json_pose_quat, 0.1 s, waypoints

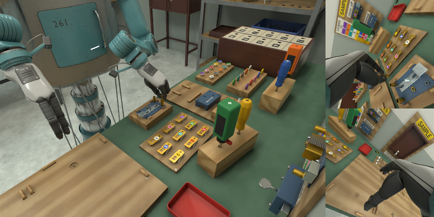R 424 -209 1005, 0 0 -100, 100 0 0, 96, tips 15 -12 123, 21 106 124, 4 106 125. L 417 143 901, -3 34 -94, -98 -18 -4, 0, tips 16 -36 124, 16 -56 126, 6 -45 65. Base. Camera 884 -252 1317, -60 51 -61, 67 75 -3
{"right": {"position": [0.424, -0.209, 1.005], "rotation": [0.001, -0.707, -0.707, 0.001], "gripper": 0.096, "thumb": [0.015, -0.012, 0.123], "index": [0.021, 0.106, 0.124], "middle": [0.004, 0.106, 0.125]}, "left": {"position": [0.417, 0.143, 0.901], "rotation": [0.126, -0.757, 0.629, 0.122], "gripper": 0.000, "thumb": [0.016, -0.036, 0.124], "index": [0.016, -0.056, 0.126], "middle": [0.006, -0.045, 0.065]}, "base": [0.000, 0.000, 0.000]}

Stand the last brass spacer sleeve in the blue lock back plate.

{"right": {"rotation": [0.000, -0.707, -0.707, 0.000]}, "left": {"position": [0.405, 0.117, 0.902], "rotation": [0.123, -0.762, 0.623, 0.124], "thumb": [0.016, -0.041, 0.123], "index": [0.017, -0.050, 0.124], "middle": [0.006, -0.044, 0.067]}}
